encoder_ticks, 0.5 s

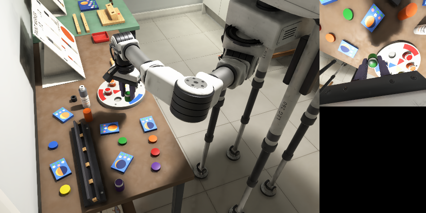R joints -29 105 88 125 77 84 52, 562 -222 860, 1 0 -100, 54 -84 0, 29. Torso joints 543. Base. Camera 870 481 1534, -39 -60 -70, -84 54 1
1717,3238,3045,3472,2926,2999,2637,29,543,0,0,2048

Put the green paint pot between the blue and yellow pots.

1926,3265,3086,3444,2919,2958,2282,21,543,0,0,2048
